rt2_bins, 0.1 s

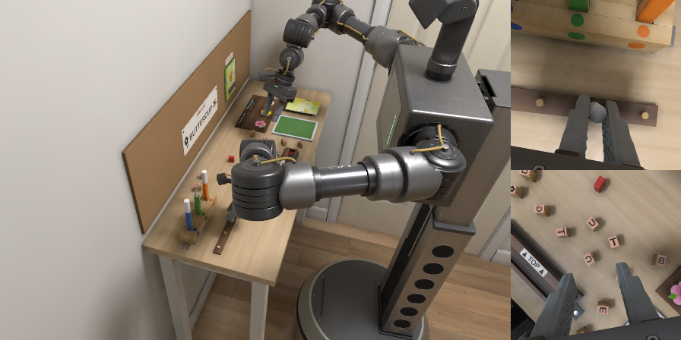R 482 -202 154, 24 29 -93, 77 -63 0, 40. L 531 173 35, 40 -7 -91, -18 -98 0, 14. Base. Camera 333 948 923, 12 -74 -66, -98 -19 3

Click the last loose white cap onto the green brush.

0 128 128 128 128 128 128 162 128 128 140 128 128 128 236 128 128 128
